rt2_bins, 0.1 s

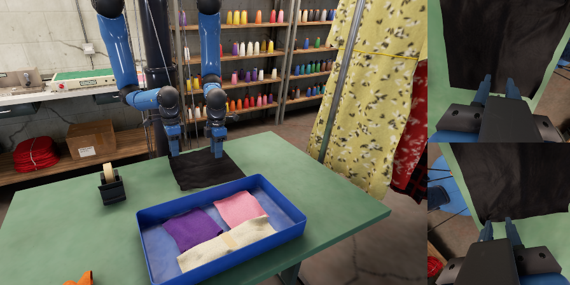R 425 -99 61, 0 0 -100, 100 -7 0, 30. L 493 55 52, 0 0 -100, -100 7 0, 35. Base. Camera 1225 -290 548, -79 36 -49, 42 91 -1

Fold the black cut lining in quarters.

0 128 128 128 128 128 128 174 130 127 127 128 128 128 160 128 128 128
